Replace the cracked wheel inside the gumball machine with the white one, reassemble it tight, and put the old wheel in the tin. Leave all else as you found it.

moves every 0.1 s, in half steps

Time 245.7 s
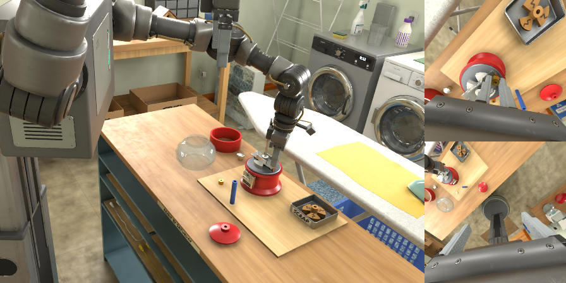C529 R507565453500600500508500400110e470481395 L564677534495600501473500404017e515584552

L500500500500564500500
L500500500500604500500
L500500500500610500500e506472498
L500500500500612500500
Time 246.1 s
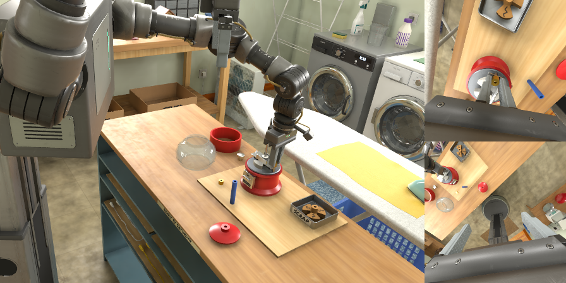C529 R507565453500600500508500400110e470481395 L564677534497600503423500436017e516580552

L500500500502612499500
L500500500502610499500
L499500498500596500510e498490510
L499500498500518500505
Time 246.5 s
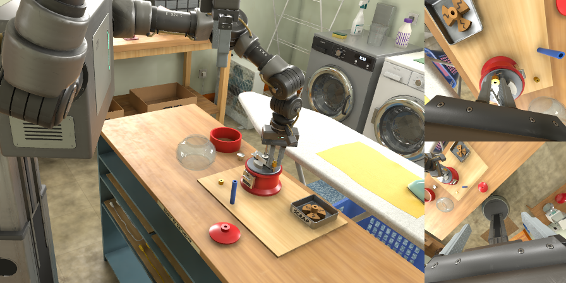C529 R507565453500600500508500400110e470481395 L564677534501600505400500510017e516575553

L499500498500436500500
L498500501500398500500
L500498500500390500500
L500500500500388500500
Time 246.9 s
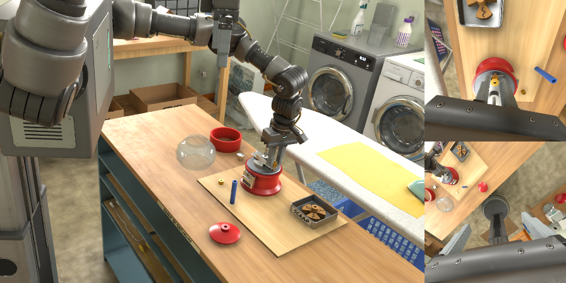C529 R507565453500600500508500400110e470481395 L564677534498600504413500451022e515580553

L500500500500390500500
L500500500498390501500e502510496
L498500501498404501490
L500498500500480500500
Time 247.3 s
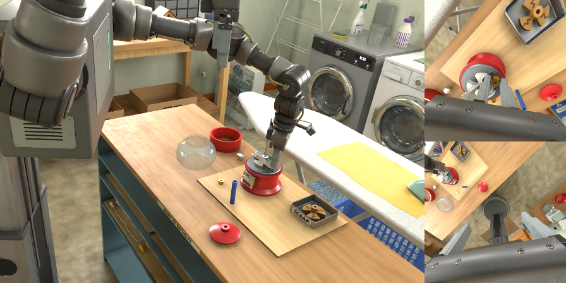C529 R507565453500600500508500400110e470481395 L564677534495600501473500404022e515584552

L500500500500564500500
L500500500500604500500
L500500500500610500500e503470497
L500500500500610500500
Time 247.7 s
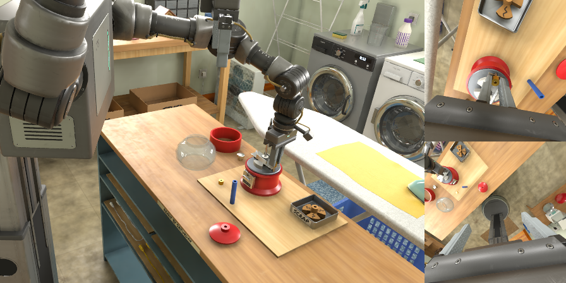C529 R507565452500600500508500400110e470481395 L564677534496600503422499437016e516580552

L500500500502610499500
L500500500502610499500
L500498500500596500510e498484510
L500498500500520500505
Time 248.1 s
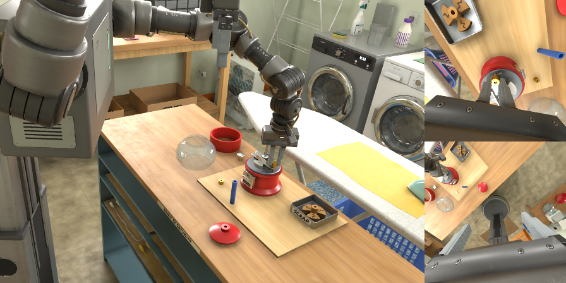C529 R507565453500600500508500400110e470481395 L564677534500600505400500509018e516575553

L500498500500438500500
L499500498500396500500
L500500500500388500500
L498502501500390500500
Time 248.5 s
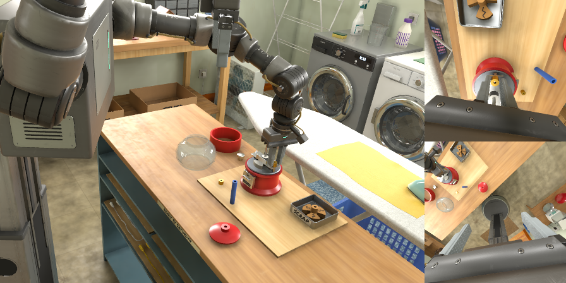C529 R507565453500600500508500400110e470481395 L564677534498600504413500450021e515580552

L498500501500390500500
L500500500500392500500e497512497
L500500500498406501491
L499498498500480500500
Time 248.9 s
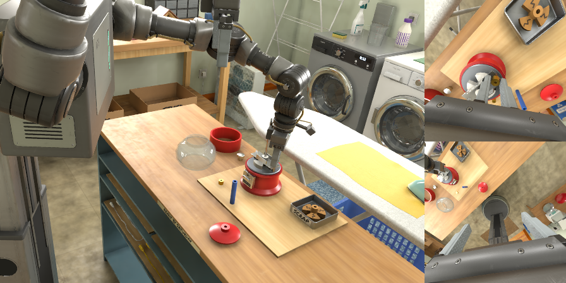C529 R507565453500600500508500400110e470481395 L564677534495600501473500404021e515584552

L500500500500562500500e505482496
L500500500500604500500
L500500500500612500500
L500500500500612500500
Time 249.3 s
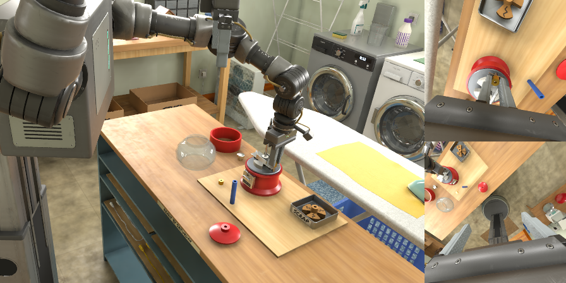C529 R507565452500600500508500400110e470481395 L564677534497600504423500436017e516580552

L500500500500610500500
L499500498500610500500
L499500498500596500510
L499500498500518500505
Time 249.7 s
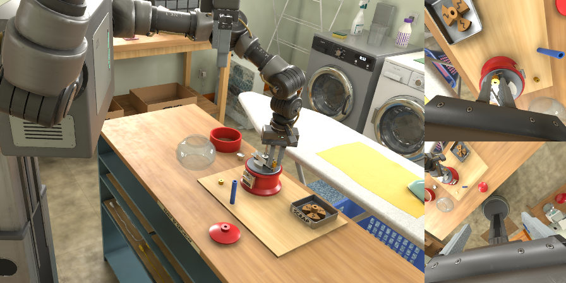C529 R507565453500600500508500400110e470481395 L564677534500600505400500510017e516575553

L499500498500436500500
L500498500500398500500
L501498502500390500500
L498500501501390502500
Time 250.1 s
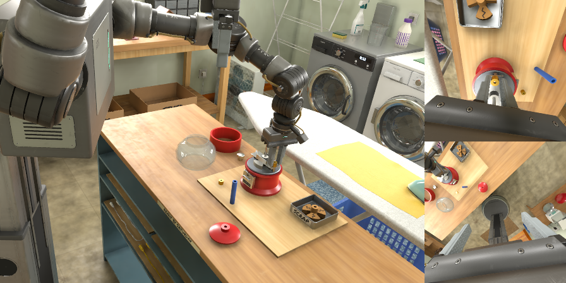C529 R507565453500600500508500400110e470481395 L564677534498600504413500450022e515580552

L500500500501390502500
L500500500500390500500e497514500
L499500498500404500491
L500500500500482500500
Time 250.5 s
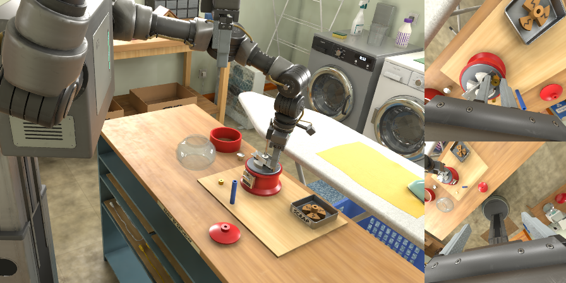C529 R507565453500600500508500400110e470481395 L564677534495600501473500404019e515584552

L500500500500564500500e503482497
L500500500500604500500
L500500500500610500500
L500500500500610500500
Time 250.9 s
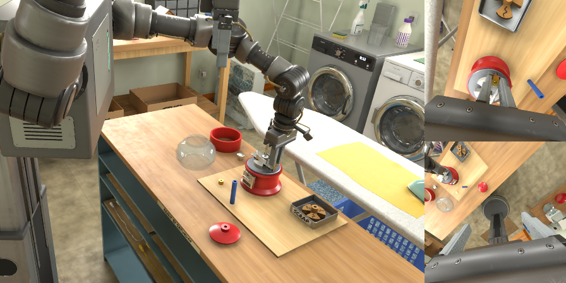C529 R507565452500600500508500400110e470481395 L564677534496600504423500437017e516580551

L500500500500610500500
L500500500500612500500
L500500500500604500500
L500500500500564500500
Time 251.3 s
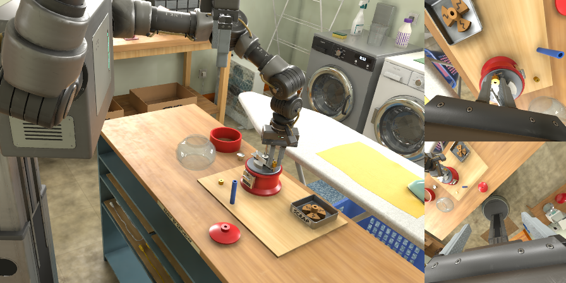C529 R507565453500600500508500400110e470481395 L564677534500600505401500512017e516575552

hold
hold
hold
L500500500500454500510
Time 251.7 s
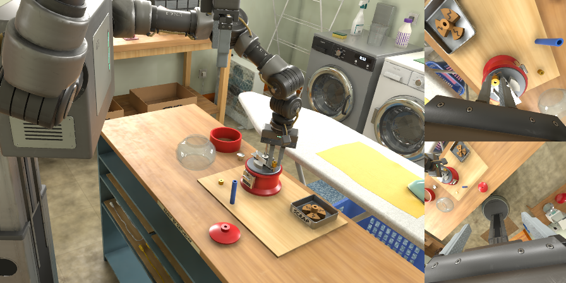C529 R507565453500600500508500400110e470481395 L564677534501600505402500522017e516574553

L500500500500408500504
L500500500500392500500
L498500501500390500500
L497500500500390500500
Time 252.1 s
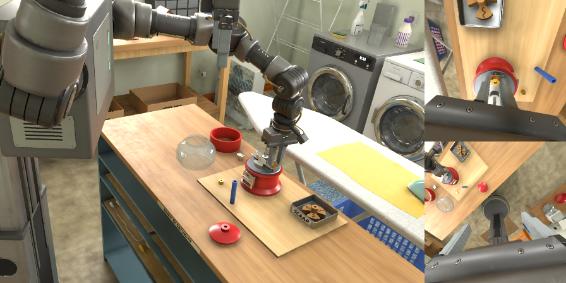C529 R507565453500600500508500400110e470481395 L564677534497600504413500451021e516580552

L500500500500390500500
L500500500500390500500e502514496
L499500498500404500491
L499500498500480500500
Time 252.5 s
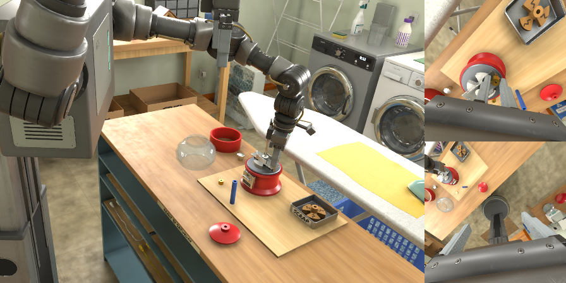C529 R507565453500600500508500400110e470481395 L564677534495600501473500404021e515584552

L500500500500564500500e506482495
L500500500500604500500
L500500500500612500500
L500500500500610500500
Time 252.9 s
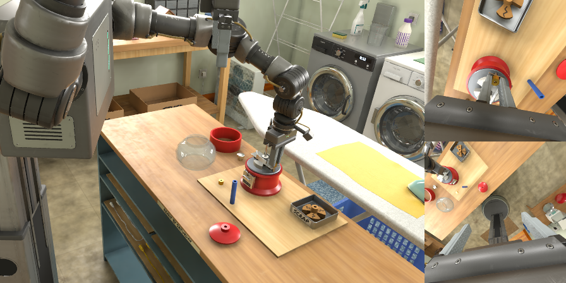C529 R507565452500600500508500400110e470481395 L564677534497600504423500437016e516580552

L500500500500610500500
L500500500500610500500
L499500498500594500510e501490507
L499500498500520500505
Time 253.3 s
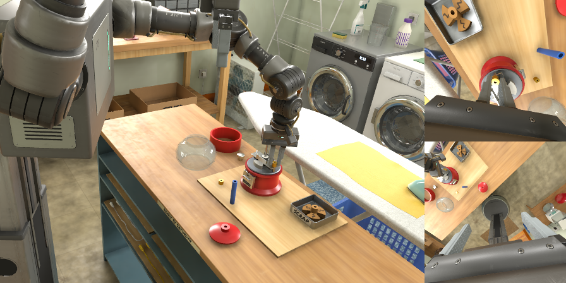C529 R507565453500600500508500400110e470481395 L564677534500600505400500509016e516576553

L499500498500438500500
L500498500500396500500
L500498500500388500500
L498500501500388500500
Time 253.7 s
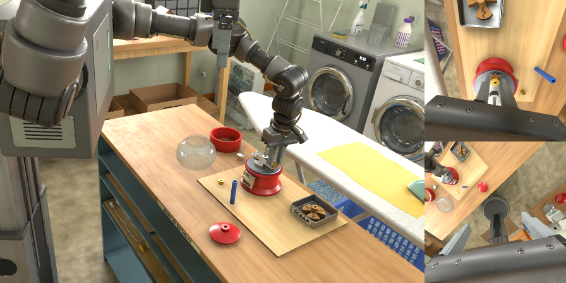C529 R507565453500600500508500400110e470481395 L564677534498600504413500451021e515581553

L498502501501390502500
L500500500500390500500e502510496
L500500500500404500491
L500498500500480500500e502488499
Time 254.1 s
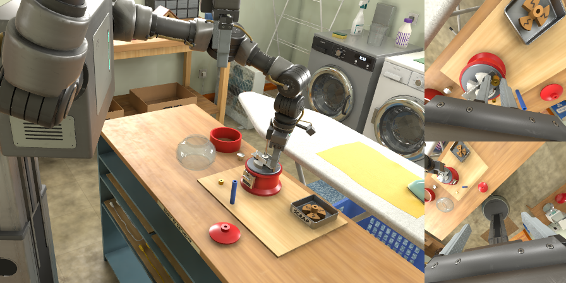C529 R507565453500600500508500400110e470481395 L564677534495600501473500404021e515584552

L500500500500562500500
L500498500500602500500
L500498500500612500500
L500498500500612500500
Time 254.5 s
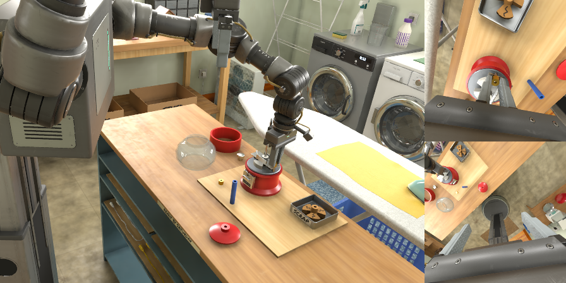C529 R507565453500600500508500400110e470481395 L564677534496600504423500436016e516580551

L500498500500612500500
L500498500500610500500
L500498500500594500510
L500498500500520500505e498506507
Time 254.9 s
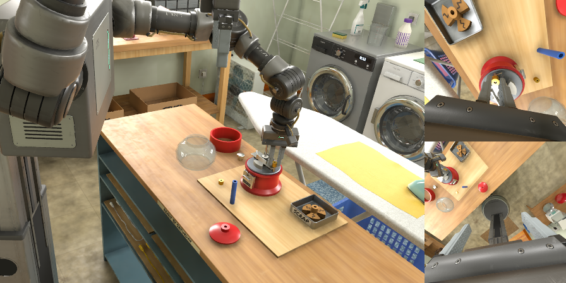C529 R507565453500600500508500400110e470481395 L564677534500600505400500510016e516575552

L499498498500436500500
L500498500500396500500
L500500500500390500500
L497502500500390500500
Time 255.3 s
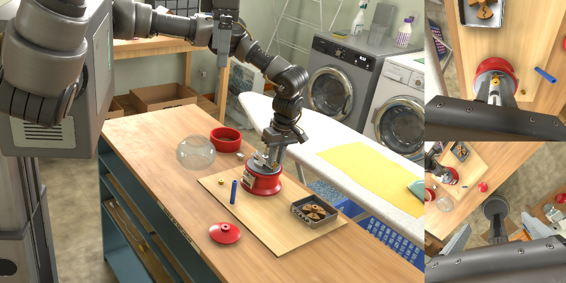C529 R507565453500600500508500400110e470481395 L564677534497600504413500450021e515581552

L497500500500390500500
L500500500500390500500e503508495
L500500500500406500491
L500498500500480500500
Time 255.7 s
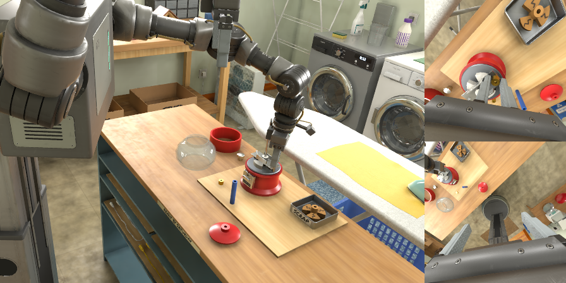C529 R507565453500600500508500400110e470481395 L564677534495600501473500404021e515584552

L500500500500564500500
L500500500500604500500
L500500500500610500500e506472498
L500500500500610500500
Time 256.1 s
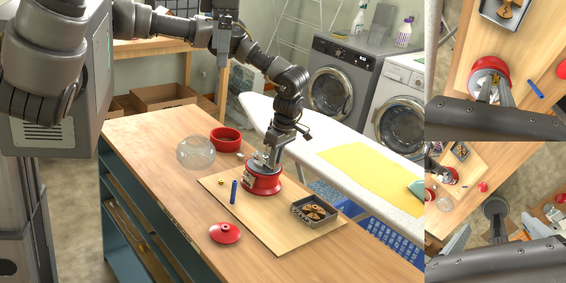C529 R507565453500600500508500400110e470481395 L564677534497600504423500437017e516580552

L500500500500610500500
L499500498500610500500
L499498498500596500510
L499498498500520500505
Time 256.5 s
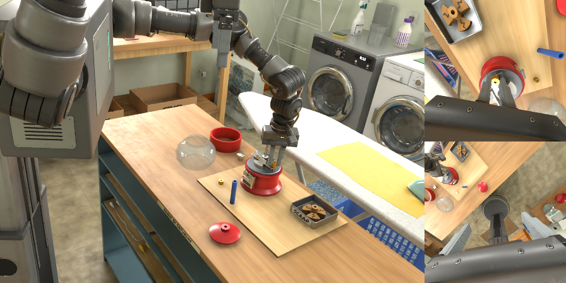C529 R507565453500600500508500400110e470481395 L564677534500600505400500509017e516575553

L499498498500438500500
L500500500500396500500
L500502500500388500500
L500500500500390500500
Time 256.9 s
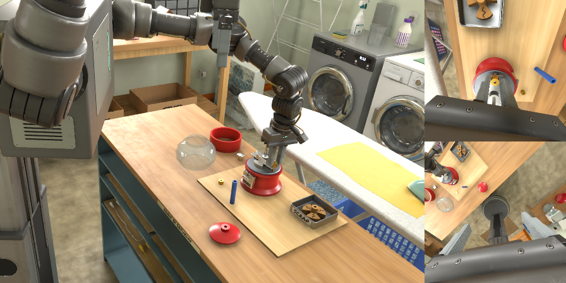C529 R507565452500600500508500400110e470481395 L564677534497600504413500450022e516580552

L501500502500392500500
L498500501501390502500e499518493
L497500500501404502490
L500500497500482500500
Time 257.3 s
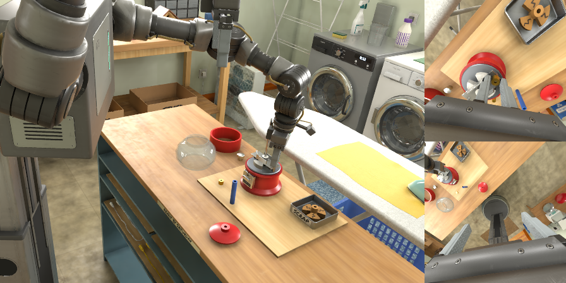C529 R507565453500600500508500400110e470481395 L564677534495600502473500404022e515584552

L500500500500564500500e503480497
L500498500500604500500
L500498500500610500500
L500498500500610500500
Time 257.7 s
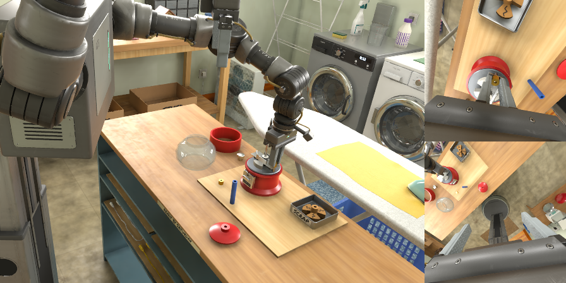C529 R507565453500600500508500400110e470481395 L564677534497600504423500437017e516580551

L500498500500610500500
L500498500500610500500
L499498498500602500500
L499498498500564500500
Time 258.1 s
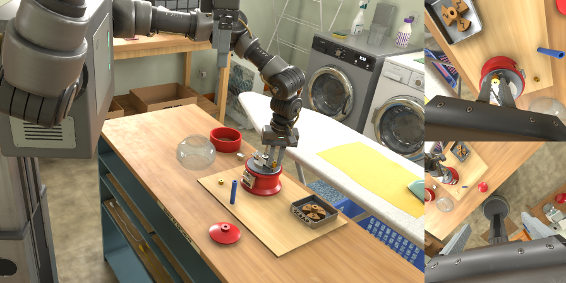C529 R507565453500600500508500400110e470481395 L564677534501600505401500512017e516575553

hold
L499498498500504500500
hold
L499498498500492500510
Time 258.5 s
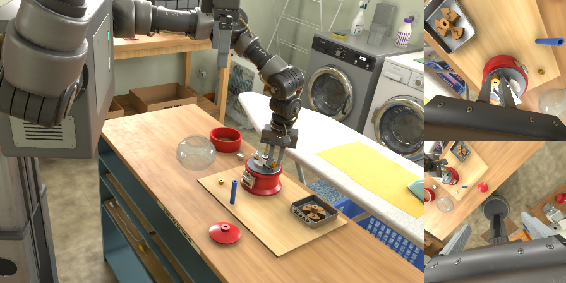C529 R507565453500600500508500400110e470481395 L564677534501600505402500522017e516574553

L499498498500454500505
L499498498500414500500
L498500501500394500500
L500500503500390500500
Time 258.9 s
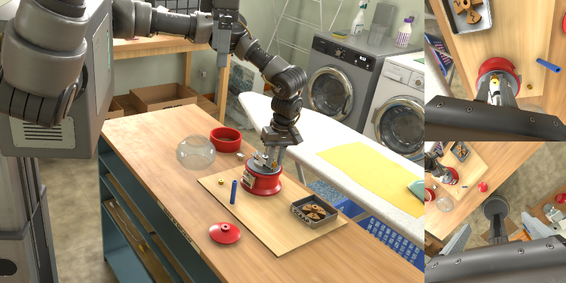C529 R507565452500600500508500400110e470481395 L564677534499600505405500470022e516578552

L501500502500388500500
L500500500500390500500
L499502498500392500500e497514497
L500500500500406500490
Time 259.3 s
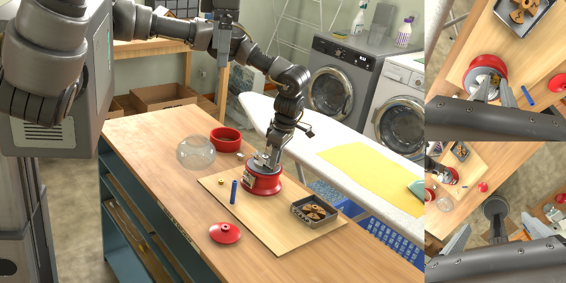C529 R507565453500600500508500400110e470481395 L564677534495600502457500410022e515583552

L500498500500480500500
L500500500500562500500
L500500500500604500500e506474498
L500500500500612500500
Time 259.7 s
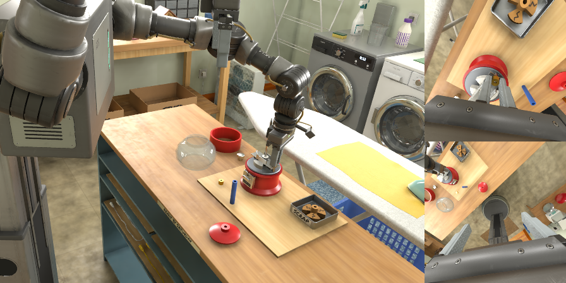C529 R507565453500600500508500400110e470481395 L564677534496600503437500422016e516581551

L498500501500612500500
L498500501500610500500
L498500501500610500500
L498500501500602500500
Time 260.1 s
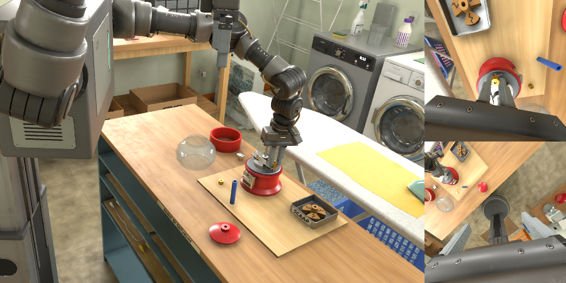C529 R507565452500600500508500400110e470481395 L564677534500600505400500494016e516576552

L498500501500564500500
hold
hold
hold
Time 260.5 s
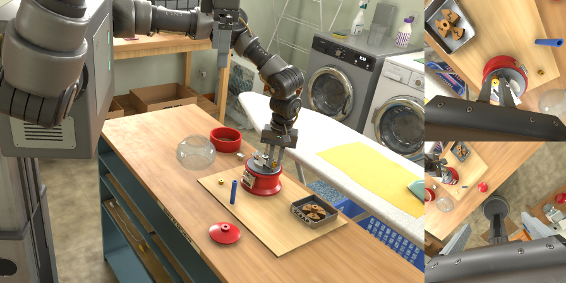C529 R507565452500600500508500400110e470481395 L564677534501600505402500522016e516574553

L498500501501500502510
L498500501501500502505
hold
hold
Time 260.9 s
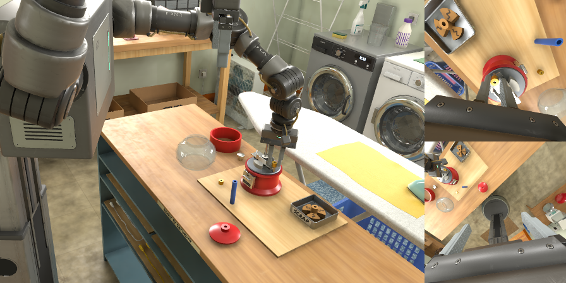C529 R507565453500600500508500400110e470481395 L564677534500600505402499522021e516574553

L500498500502476499500
L502498499502432499500
L502500499500400500500
L500500500500390500500
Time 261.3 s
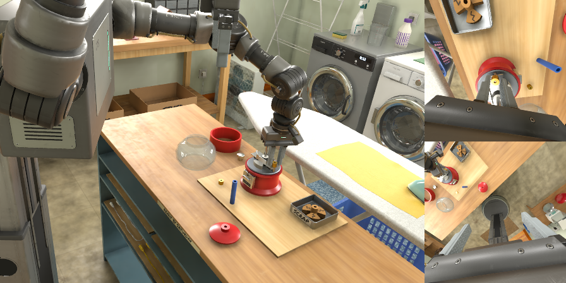C529 R507565453500600500508500400110e470481395 L564677534498600505405500470021e516578552

L500500500500390500500
L500500500500388500500
L500500500500390500500
L500500500500392500500e496508501
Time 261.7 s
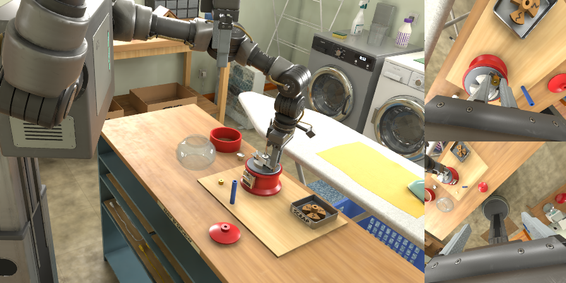C529 R507565453500600500508500400110e470481395 L564677534495600502458500409021e515583551

L497500500500416500500
L500498500500458500500
L500500500
hold
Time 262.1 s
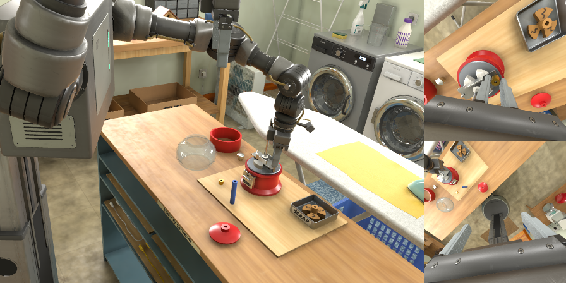C529 R507565453500600500508500400110e470481395 L564677534495600501486500401021e515584552

L499500498500502500488
hold
hold
hold
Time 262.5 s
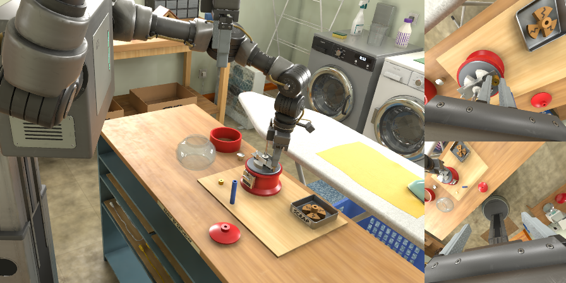C529 R507565453500600500508500400110e470481395 L564677534495600501485500401016e515584552

hold
hold
hold
L500500500500500500504
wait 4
L500500500500542500500
L500500500500582500500
